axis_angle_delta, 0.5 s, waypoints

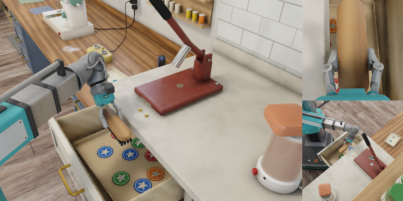R 296 521 917, 45 -44 -78, -70 -72 0, 41. Camera 553 -129 1497, -16 80 -58, 98 20 0

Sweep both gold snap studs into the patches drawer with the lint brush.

position: -2.4 -2.2 -1.9; rotation: 0.69 0.73 0.00 9.9; gripper: 3.2
